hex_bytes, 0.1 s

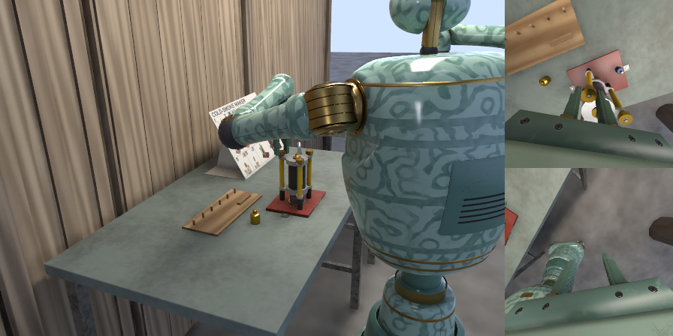R 597 321 1431, 0 100 -1, 89 0 45, 48. L 80 462 1366, 0 100 0, 87 0 49, 27. Base. Camera 654, -1 36 93, 100 4 0

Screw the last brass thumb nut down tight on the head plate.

8008008008008008008FC8008008008007FEA90FD0800800800
